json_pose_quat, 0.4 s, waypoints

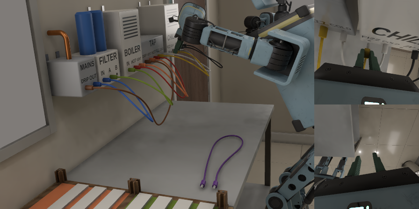R 368 -341 230, 0 1 -100, 43 -90 -1, 35. L 613 73 343, 46 8 -88, 17 -99 0, 15. Base. Camera -355 1685 613, 55 -79 -28, -83 -55 -7
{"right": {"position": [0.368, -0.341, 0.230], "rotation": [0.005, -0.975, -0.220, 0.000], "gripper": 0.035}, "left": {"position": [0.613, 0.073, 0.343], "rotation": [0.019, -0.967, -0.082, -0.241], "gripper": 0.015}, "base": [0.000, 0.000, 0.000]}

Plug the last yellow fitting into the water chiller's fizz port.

{"left": {"position": [0.626, 0.076, 0.343], "rotation": [0.018, -0.967, -0.081, -0.241], "gripper": 0.000}}
